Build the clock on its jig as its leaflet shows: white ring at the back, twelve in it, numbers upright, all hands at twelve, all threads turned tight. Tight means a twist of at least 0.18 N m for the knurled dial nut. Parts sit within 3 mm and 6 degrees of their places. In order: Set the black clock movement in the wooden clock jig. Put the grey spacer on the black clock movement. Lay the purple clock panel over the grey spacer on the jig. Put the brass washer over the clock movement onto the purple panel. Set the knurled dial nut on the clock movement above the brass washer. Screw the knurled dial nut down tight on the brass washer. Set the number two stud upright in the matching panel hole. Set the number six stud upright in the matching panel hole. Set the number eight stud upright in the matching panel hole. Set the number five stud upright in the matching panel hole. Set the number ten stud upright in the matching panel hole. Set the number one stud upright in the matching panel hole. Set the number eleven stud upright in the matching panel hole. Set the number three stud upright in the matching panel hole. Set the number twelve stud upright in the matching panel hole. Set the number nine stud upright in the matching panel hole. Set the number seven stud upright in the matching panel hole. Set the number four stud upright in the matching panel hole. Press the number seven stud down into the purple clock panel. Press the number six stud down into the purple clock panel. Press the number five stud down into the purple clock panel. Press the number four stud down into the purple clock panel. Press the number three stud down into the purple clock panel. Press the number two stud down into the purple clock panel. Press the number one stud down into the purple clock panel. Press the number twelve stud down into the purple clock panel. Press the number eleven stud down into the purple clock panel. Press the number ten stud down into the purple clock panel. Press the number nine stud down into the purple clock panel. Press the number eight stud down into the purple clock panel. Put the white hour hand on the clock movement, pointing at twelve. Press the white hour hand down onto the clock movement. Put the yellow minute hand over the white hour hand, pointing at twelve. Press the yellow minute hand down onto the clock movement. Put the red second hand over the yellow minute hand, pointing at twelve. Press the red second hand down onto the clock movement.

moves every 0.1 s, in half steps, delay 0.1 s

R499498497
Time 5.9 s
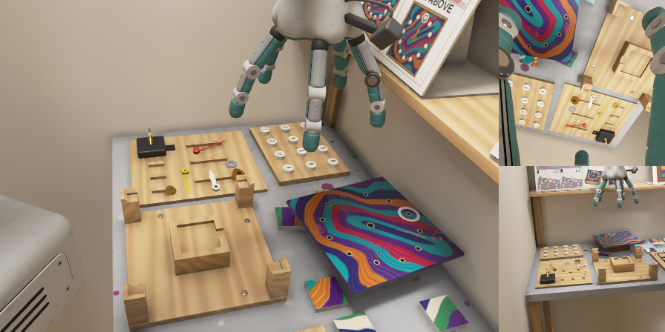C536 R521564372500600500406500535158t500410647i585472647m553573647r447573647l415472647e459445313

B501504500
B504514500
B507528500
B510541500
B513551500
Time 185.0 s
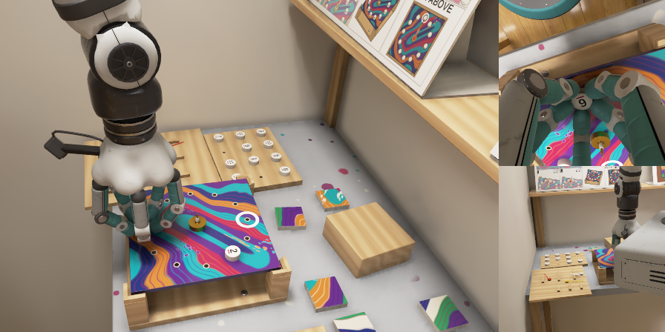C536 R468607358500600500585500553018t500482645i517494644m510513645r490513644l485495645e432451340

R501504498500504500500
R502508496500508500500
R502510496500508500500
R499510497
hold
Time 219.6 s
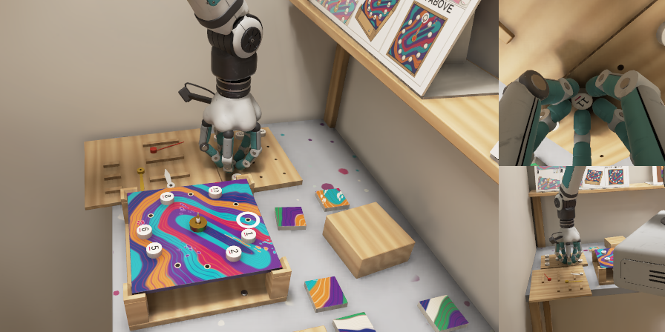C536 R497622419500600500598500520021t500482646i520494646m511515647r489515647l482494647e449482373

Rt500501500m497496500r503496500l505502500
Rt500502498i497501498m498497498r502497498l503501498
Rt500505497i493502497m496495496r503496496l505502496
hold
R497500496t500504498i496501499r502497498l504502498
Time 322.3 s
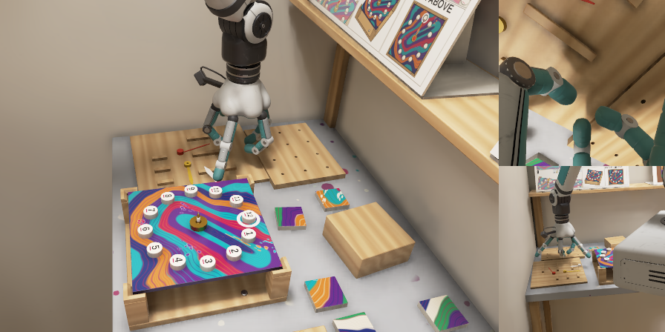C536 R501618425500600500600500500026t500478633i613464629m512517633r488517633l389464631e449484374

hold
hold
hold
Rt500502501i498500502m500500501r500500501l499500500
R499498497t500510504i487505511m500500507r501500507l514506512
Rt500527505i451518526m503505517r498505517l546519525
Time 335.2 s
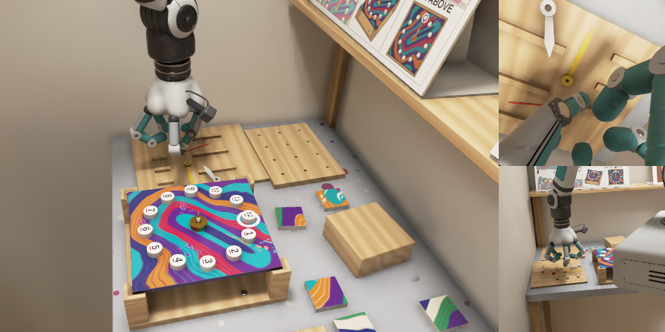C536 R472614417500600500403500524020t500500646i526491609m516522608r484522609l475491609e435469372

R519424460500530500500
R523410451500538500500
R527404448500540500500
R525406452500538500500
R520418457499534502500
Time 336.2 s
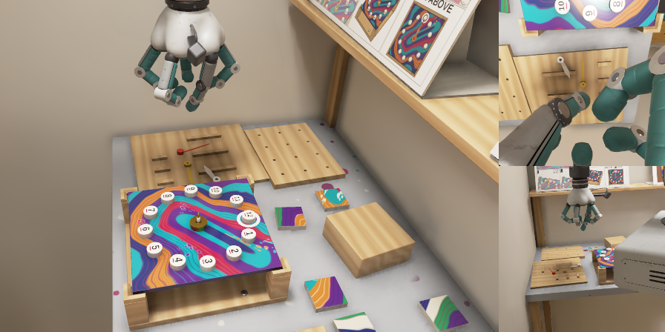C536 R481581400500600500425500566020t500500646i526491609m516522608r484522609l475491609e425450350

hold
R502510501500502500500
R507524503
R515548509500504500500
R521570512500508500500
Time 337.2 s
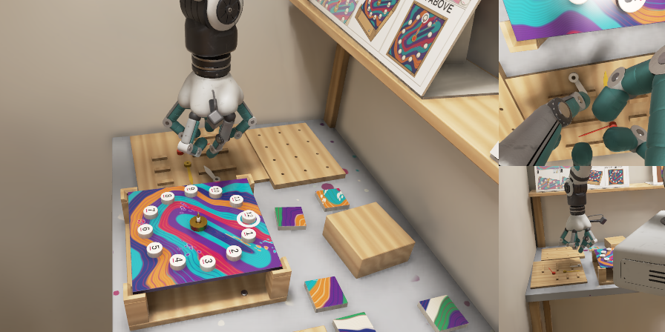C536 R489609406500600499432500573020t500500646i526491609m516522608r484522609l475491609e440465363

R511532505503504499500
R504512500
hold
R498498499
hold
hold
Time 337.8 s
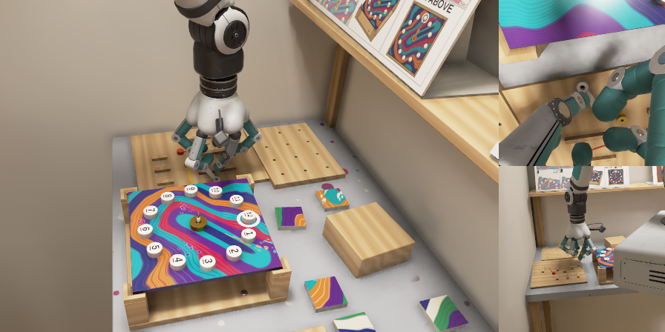C536 R491616407500600500434500575020t500500646i526491609m516522608r484522609l475491609e445472366

hold
R498506499
R498514499
R500520500
R500522500
R498520499
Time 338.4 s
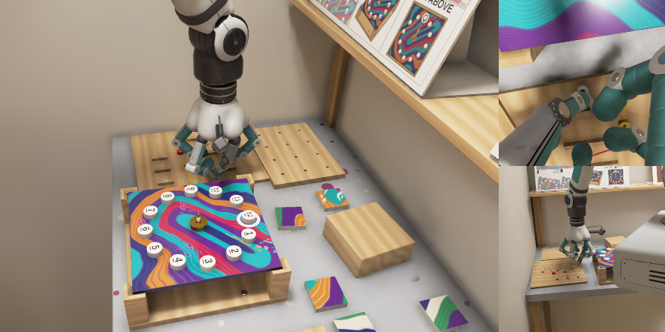C536 R491619407500600500434500575020t500500646i526491609m516522608r484522609l475491609e446474367

R498514499
hold
R499506497
R504506500t500499501
R514504504
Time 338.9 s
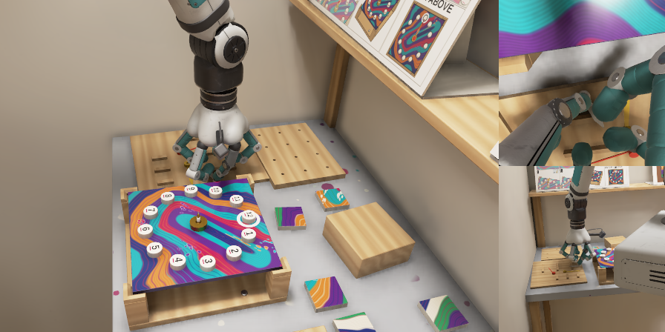C536 R492622407500600500434500575021t500502645i526491609m516522608r484522609l475491609e447476368

R521504512t500497502
R524504516t500496503
R525502516t500495503
R525498516t500499501
R523496517t500501499
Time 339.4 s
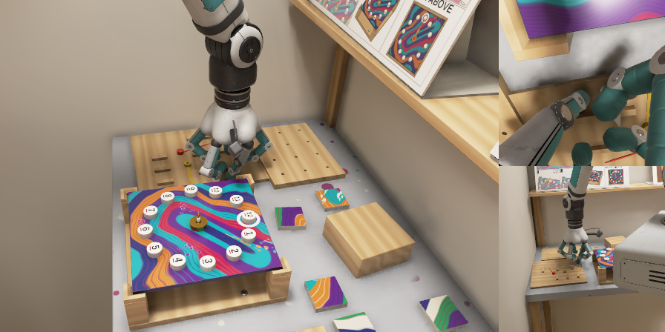C536 R498623411500600500434500575021t500498648i526491609m516522608r484522609l475491609e449479369

R523498517
R522498519
R519496520
R509500519
R500500520
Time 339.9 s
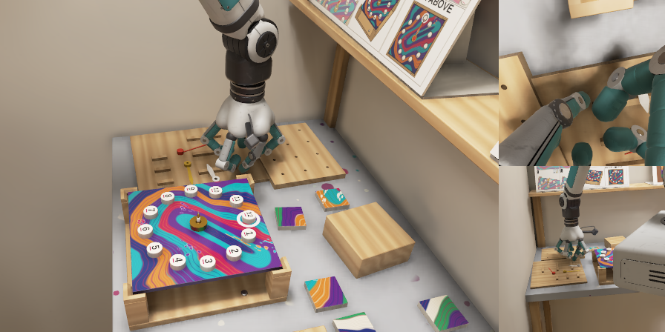C536 R503622416500600500434500575020t500500647i526491609m516522608r484522609l475491609e451484371

R494500522
R494498526
R495498529
R494498528
R493496530
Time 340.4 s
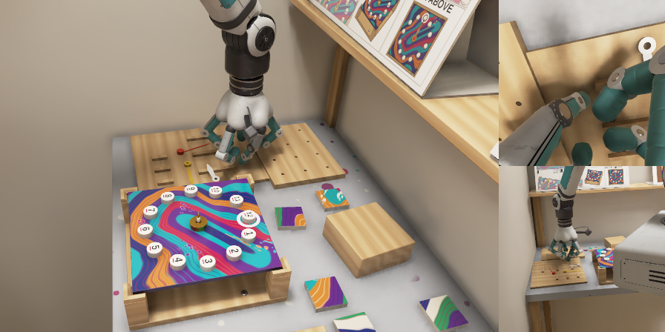C536 R503623423500600500434500575020t500500647i526491609m516522608r484522609l475491609e451486374

R494496528
R492498523
R490502517
R493500510
R498496504
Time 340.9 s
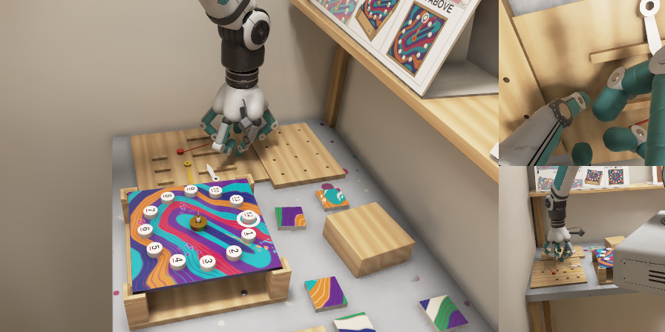C536 R501623430500600500434500575020t500500647i526491609m516522608r484522609l475491609e449489378

R501488498
R499480497
R499464497
R498454499
R499460497
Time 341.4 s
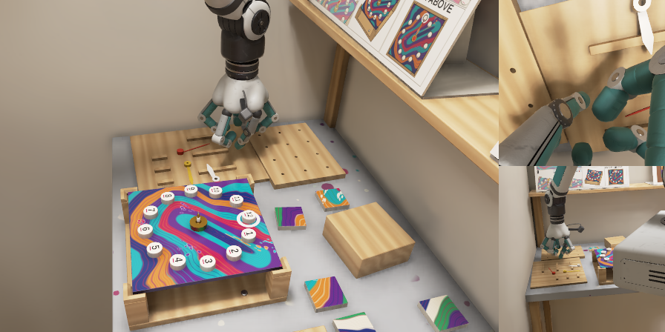C536 R501617430500600500434500575020t500500647i526491609m516522608r484522609l475491609e448486377

R499474497
R501486498
hold
R498498499
hold
hold
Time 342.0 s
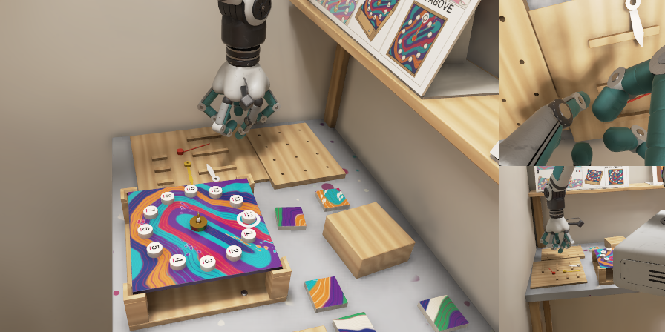C536 R501613430500600500434500575020t500500647i526491609m516522608r484522609l475491609e447483375

hold
R482502491
R463506485
R435510478
R415512473
R423510475
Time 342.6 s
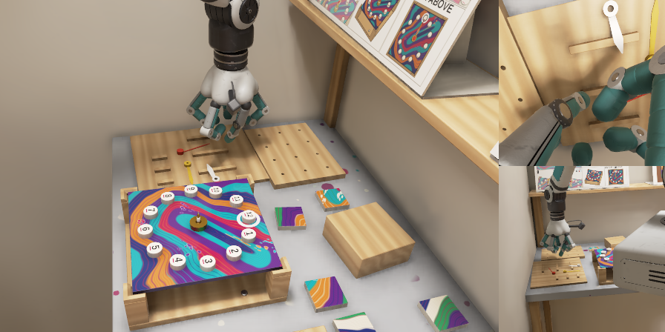C536 R493614428500600500434500575020t500500647i526491609m516522608r484522609l475491609e444479375

R449506481
R478502490
R493500497
hold
hold
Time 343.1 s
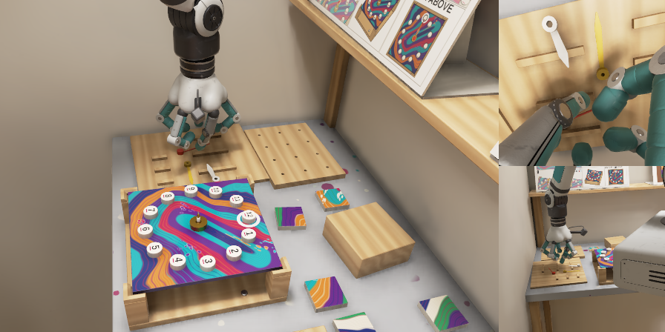C536 R481616424500600500434500575020t500500647i526491609m516522608r484522609l475491609e439474375

R495498502500512500500
R487498505500526500500
R476498509500544500500
R470498512500556500500
R474498512500550500500
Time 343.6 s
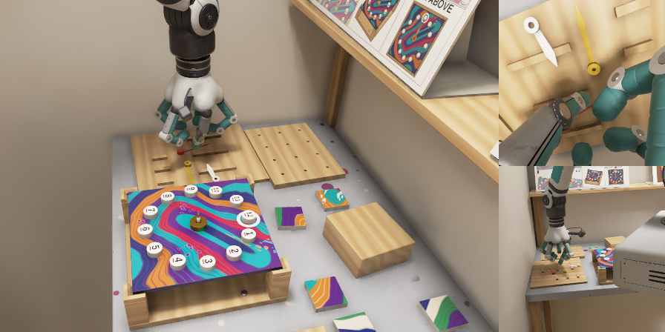C536 R479616425500600500449500586020t500500647i526491609m516522608r484522609l475491609e438474376

R482498509500536500500
R490498502500518500500
hold
hold
R501500498
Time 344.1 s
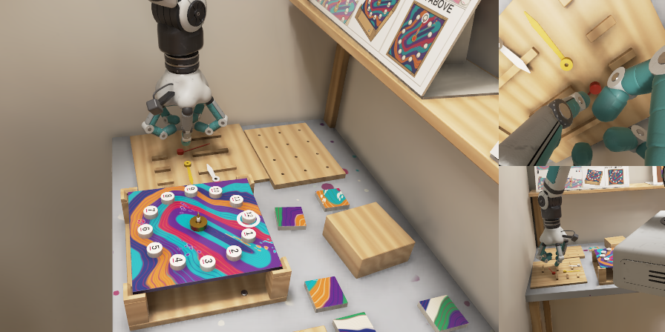C536 R475616427500600500475500597020t500500647i526491609m516522608r484522609l475491609e436474377

R502500496
R510496487
R524494473
R541492455
R554490441
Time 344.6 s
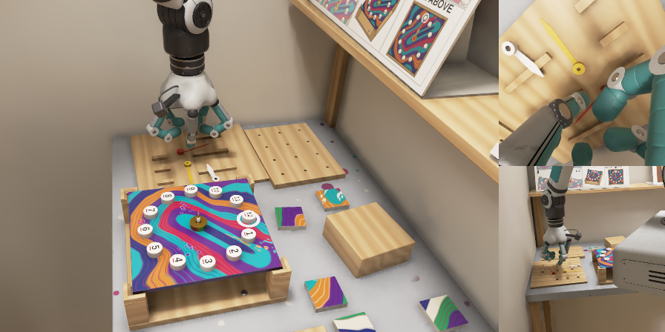C536 R478616424500600500474500597020t500500647i526491609m516522608r484522609l475491609e437473375

R549490448
R532492464
R514496484
hold
R499498497
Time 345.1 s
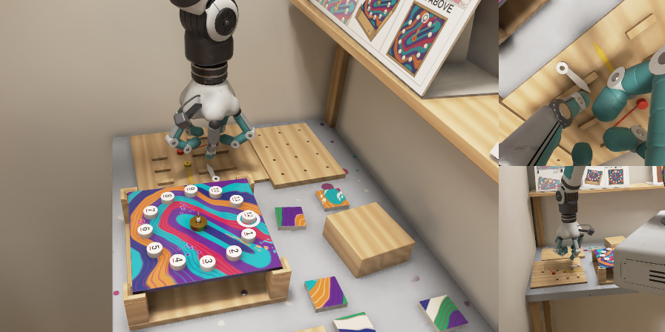C536 R487614414500600500474500597020t500500647i526491609m516522608r484522609l475491609e442472369

hold
hold
hold
R503504495
R507510486
R511516476
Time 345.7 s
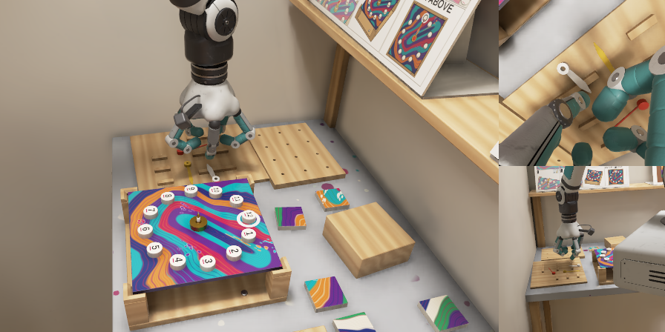C536 R487615414500600500474500597020t500500647i526491609m516522608r484522609l475491609e442472369

R514520471
R512522470
R508520477
R504516486
R501514494
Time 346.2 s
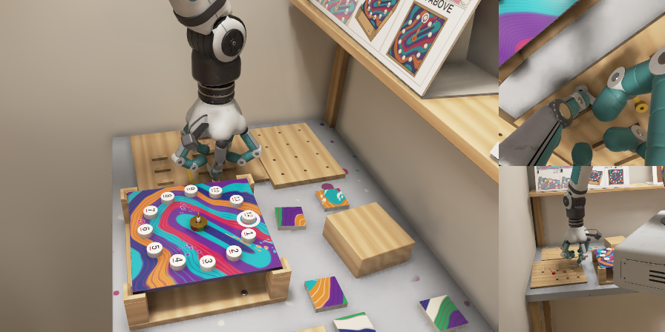C536 R491620408500600500474500597020t500500647i526491609m516522608r484522609l475491609e446475368

hold
R500504500
R505504503
R514504504
R523504508
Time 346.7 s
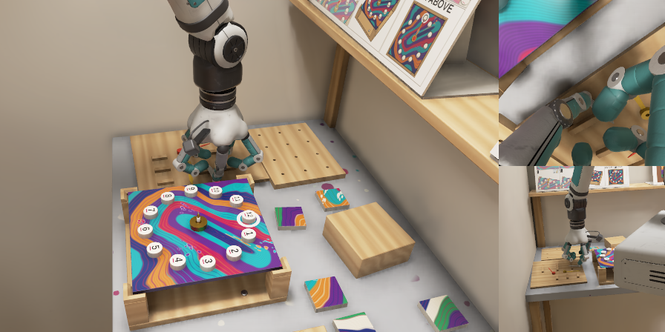C536 R491621407500600500474500597021t500501646i526491609m516522608r484522609l475491609e447476368

R525502512t500498501
R524502516t500497502
R523500517
R523496517t500500499
R523496517t500501499
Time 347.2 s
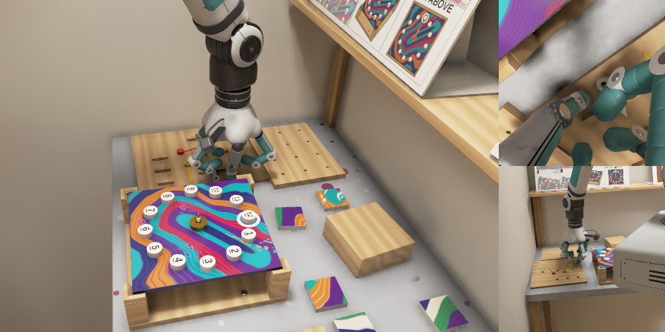C536 R498622411500600500474500597021t500499647i526491609m516522608r484522609l475491609e450480370

R521498517
R520498518
R511500519
R503500517
R499498522
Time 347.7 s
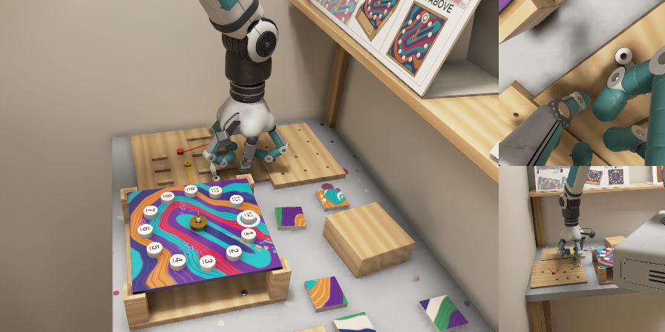C536 R503622416500600500474500597020t500500646i526491609m516522608r484522609l475491609e451484371

R496498527
R494500528
R492500527
R492498527
R492496527
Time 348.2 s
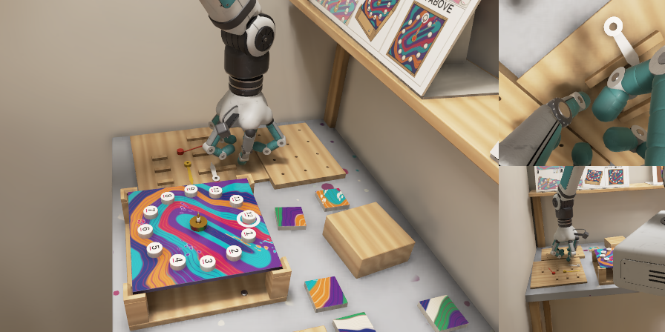C536 R502623423500600500474500597020t500500646i526491609m516522608r484522609l475491609e450487375

R492498523
R494498517
R496498509
hold
R499490497
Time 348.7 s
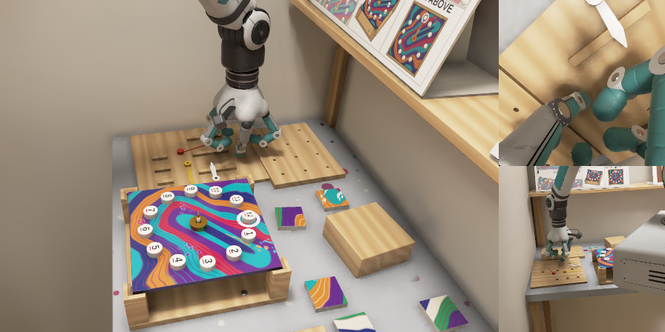C536 R501622429500600500474500597020t500500646i526491609m516522608r484522609l475491609e449488377

R501478498
R501464498
R499456497
R498460499
R498472499
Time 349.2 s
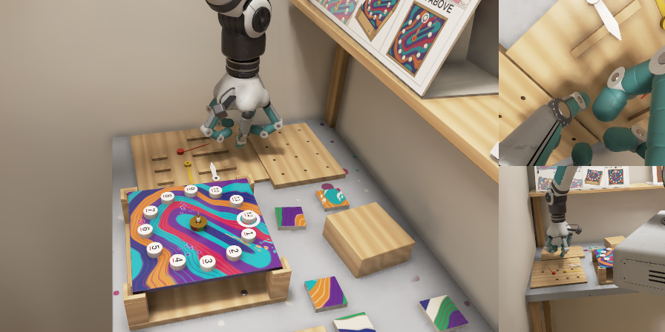C536 R501616429500600500474500597020t500500646i526491609m516522608r484522609l475491609e448484376

R498486499
hold
R499498497
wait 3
Rt500495503i501500504m501500504r499501504l498500504
Rt500480508i516495524m506507521r494508521l484495524
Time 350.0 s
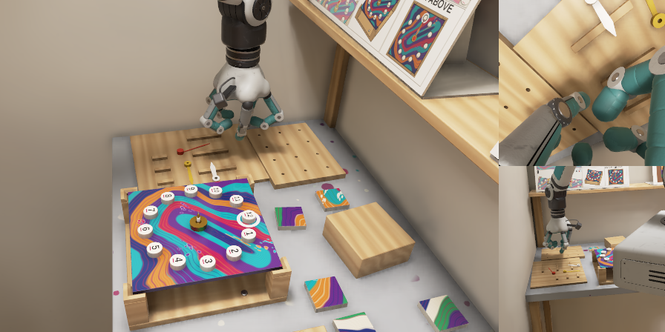C536 R501612429500600500474500597020t500500646i526491609m516522608r484522609l475491609e447482375

Rt500446509i549484535m520527536r480527536l453485536
Rt500425500i572477521m529540532r471540532l424475518
Rt500436492i567478497m530541515r470541515l437480501
Ri538488487l463488488
Rt500485494i515495490l486496491
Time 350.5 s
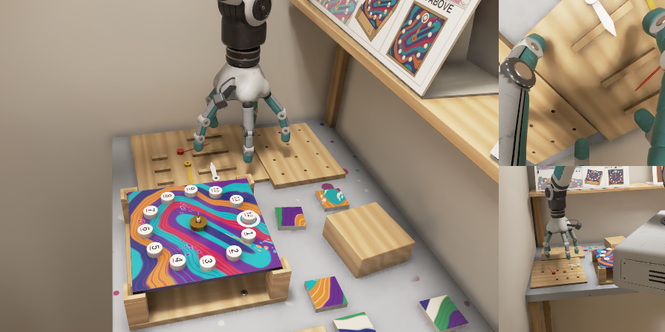C536 R501612429500600500474500597134t500425652i595469641m544561648r456561648l405469641e447482375

Ri507498494m503504499r497504499l491497492
Rm501502500
Rt500502500m499500500r500499500
R496498498500502500500t500509500m497496500r503496500
R495498497t500512500m495493500r505494500
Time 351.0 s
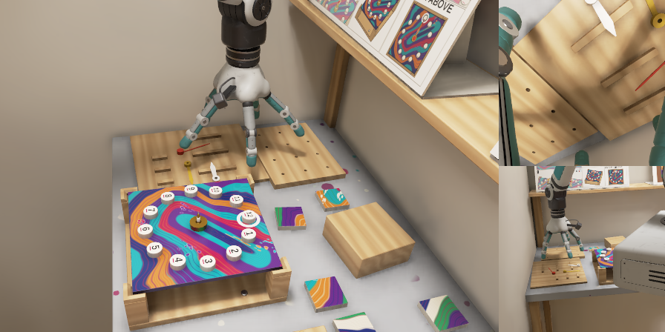C536 R501612429500600500474500597158t500411647i612464630m553573647r447572647l388464629e447482375

R494498495500510500500t500511500m494492500r506493500
R492500494500520500500t500508500m494492500r506492500
R491500496500528500500t500505500m494492500r506491500
R493498497500534500500t500504500m494491500r506491500
R493496497500536500500t500504500m493491500r506491500
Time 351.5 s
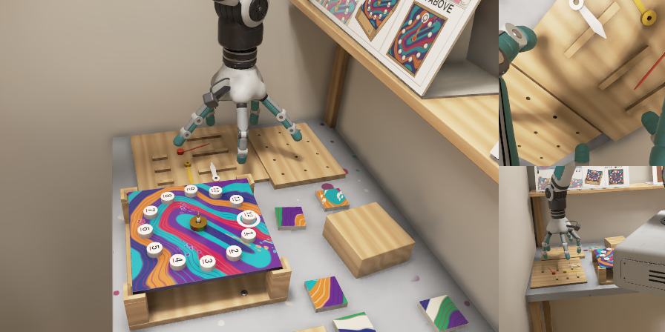C536 R499613428500600500488500599132t500426647i612464630m544560647r456561647l388463629e446481375

R495498497500536500500t500506500m493491500r506491500
R495498497500538500500t500507500m493491500r506491500
R495500496500538500500t500508500m494491500r507491500
R495498496501536498500t500508500m494491500r507491500
R495498497500536500500t500508500m493491500r507491500
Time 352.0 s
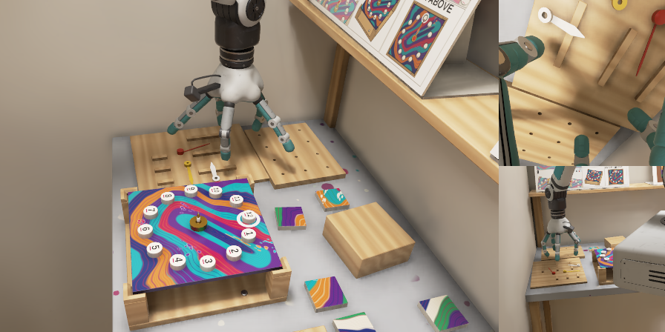C536 R498613428500600499523501597104t500436647i612464630m534547647r466547647l388463629e446480375

R495498497500536500500t500508500m493490498r507491499
R496500498500536500500t500508500m493490494r507490495
R496498498500536500500t500509500m493490491r507490491
R495498497500536500500t500510500m494492489r506491489
R495498497500536500500t500510496m494492492r506492491
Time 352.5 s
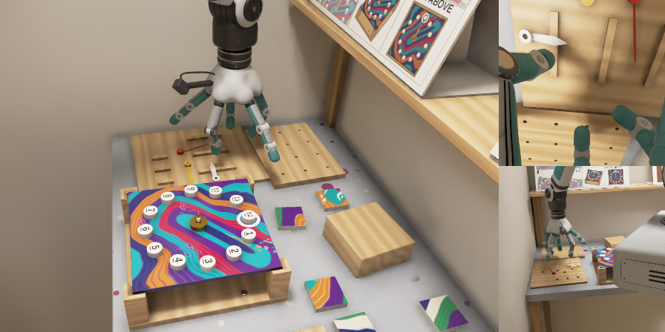C536 R497613427500600499554501584070t500449647i612464630m523531641r477532642l388463629e445480375

R495498497500536500500t500511491m494492495r506492494
R495498497500536500500t500511488m494492498r506492497
R495500497500536500500t500510490m496495499r504495499
R497500496501536498500t500510494m497495500r503496500
R497498496501538498500t500508498m497496500r503496500
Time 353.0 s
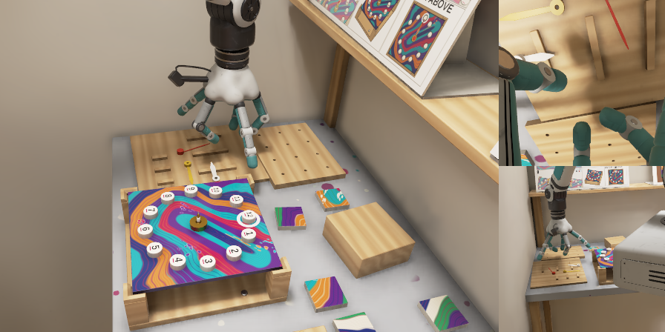C536 R496613427500600499579501561039t500467635i612464630m514520633r486520633l388463629e445479375

R495496497502538501500t500507499
R495498497502536501500t500505500
R496498498500536500500t500505500
R496498498500536500500t500502499m499499499r501499499
R495498497500536500500t500501500m500500499r500499500
